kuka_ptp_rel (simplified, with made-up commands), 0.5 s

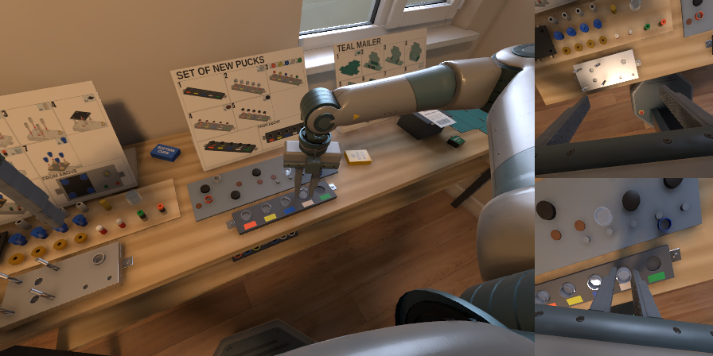R joints 95 51 -105 128 -94 79 -83, 472 -238 795, 0 0 -100, -34 -94 0, 27. L joints 111 63 -80 135 117 -102 76, 389 296 1015, 0 0 -100, 0 -100 0, 128. Torso joints 588. Camera 128 -23 1310, 62 -19 -76, -29 -96 0

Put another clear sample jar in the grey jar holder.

R: PTP_REL {A1 -0.62, A2 0.02, A3 -0.24, A4 -0.02, A5 -0.76, A6 -0.33, A7 0.10}
R: GRIP(16.9)
